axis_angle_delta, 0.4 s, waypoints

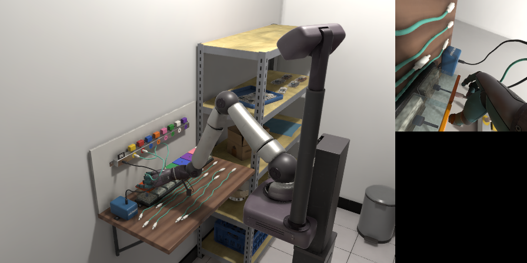R 663 117 962, 94 0 -34, 3 100 8, 52, tips 15 1 124, 15 93 125, 7 44 74, -10 40 66, -21 39 60. Base. Camera -328 1153 1854, 51 -76 -41, -83 -56 0

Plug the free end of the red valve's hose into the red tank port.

position: -1.4 0.1 1.4; rotation: 0.45 0.41 0.79 6.7; gripper: 5.3; thumb: 0.0 0.0 0.0; index: 0.0 0.1 0.0; middle: 0.0 0.0 0.0; ring: 0.0 0.0 0.0; little: -0.1 0.0 0.0
base: 0.0 0.0 0.0
